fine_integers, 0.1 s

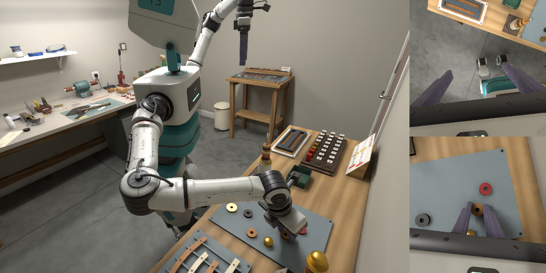R 517 -378 17, 27 26 -93, 69 -72 0, 29. L 337 160 439, 0 0 -100, 0 -100 0, 128. Base. Camera 389 -832 604, -22 85 -49, 97 22 -5
51690,-37778,1673,-27380,-10963,-5317,2949,33669,16030,43921,31396,26,9,12800,0,0,0

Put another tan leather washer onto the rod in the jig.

51677,-37709,2822,-27381,-10967,-5326,0,33669,16028,43922,31396,25,9,12800,-14,0,1
